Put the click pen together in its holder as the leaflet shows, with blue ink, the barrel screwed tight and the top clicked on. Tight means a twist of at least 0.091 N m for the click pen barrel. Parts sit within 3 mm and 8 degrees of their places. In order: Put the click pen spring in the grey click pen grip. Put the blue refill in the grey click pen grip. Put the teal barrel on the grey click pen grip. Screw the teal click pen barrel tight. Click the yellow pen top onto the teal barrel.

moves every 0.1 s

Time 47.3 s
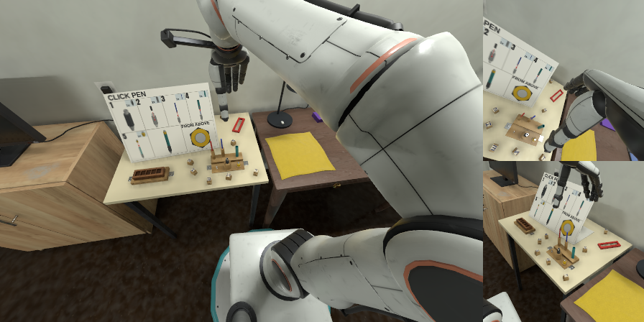C551 R486570372500600501493499600136t521485675i530648677m506649678r482650673l460647646e543526251

R501499500
B495500500
B482499500
B466498500
B455497500
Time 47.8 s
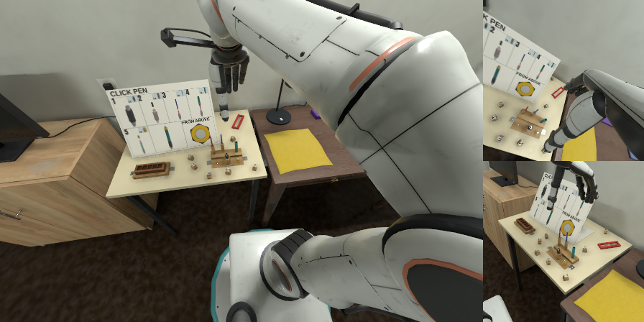C552 R488574371500600500494500600136t521485675i530649677m506649678r482650673l460647646e544531249

B452497500
B457497500
B471498500
B488500500
R500502503
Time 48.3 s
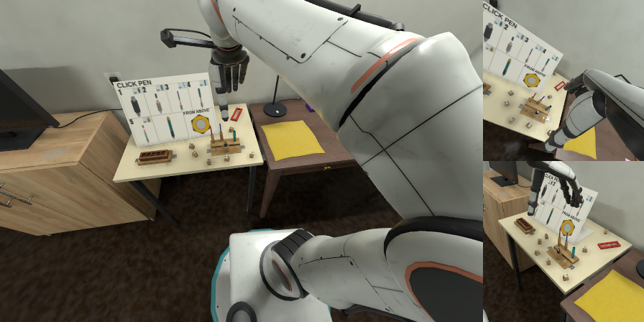C552 R487573373500600501495499600136t521485675i530649677m506649678r482650673l460647646e541530251

hold
hold
hold
hold
Ri499500500m500490500r500498500
Ri496500500m500454491r500472500l501489505
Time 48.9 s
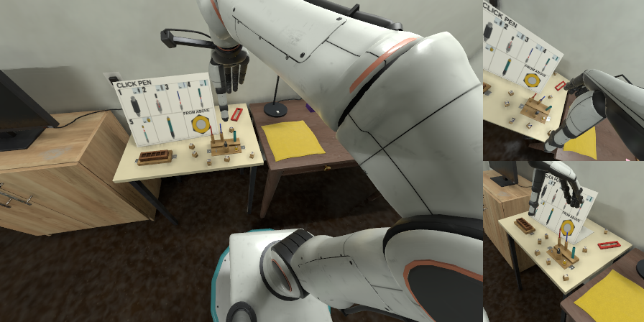C552 R485577372500600501493499600136t521485675i529649677m506642678r482648673l460647646e541534251

Ri493500500m502423461r501427480l505450508
Ri493500499m503430436r503413438l510415480
Rm506463446r504443427l509424439
Rm502491469r503481451l508464434
Rm500498488r501499484l502495464
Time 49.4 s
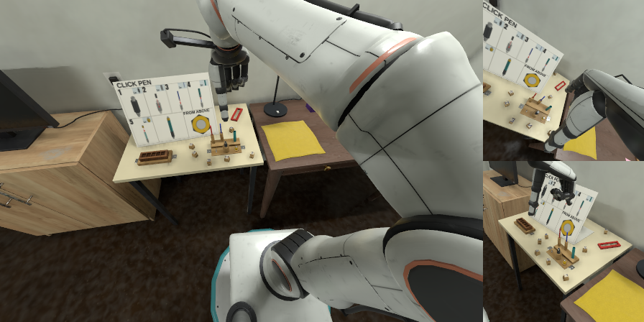C552 R485577372500600501493499600097t521484675i522643678m509562610r486556600l470554591e541534251

Rr500500497l500502489
R500501500500499500500t500502501i500499500m500500497r500501494l500501496
R497506500502496498500t500508501i500493500
R494511501503493496500t500511501i500491500
R493514501504491495500t500514501i500492499
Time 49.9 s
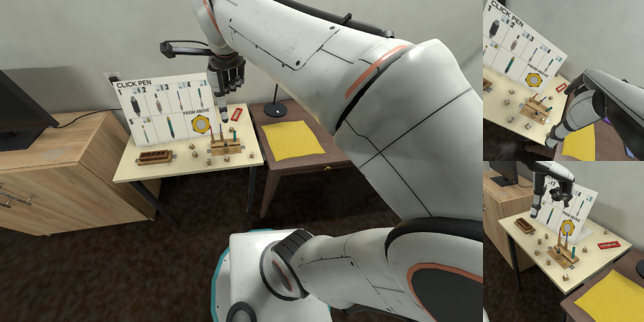C552 R483580372504600504486497599084t522492676i522634679m509562605r486557595l470556585e542534250

R493515501504491494500i500491499
R493515501504491494500t500504499i500489500
R493514501504491495500t500502498i500488500
R493514501504491495500t500508499i500488500
R493514501504491495500t500510500i500489500
